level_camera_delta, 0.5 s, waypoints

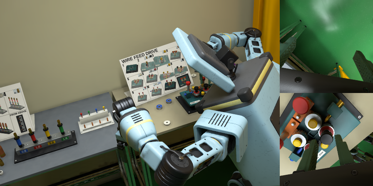R 241 982 1541, 0 100 0, 95 0 -31, 33. L -152 869 925, 0 100 0, -53 0 -85, 110. Base. Camera 1118, -8 54 83, 99 14 0

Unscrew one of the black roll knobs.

R501522500501500500500 L500500500 B500500500
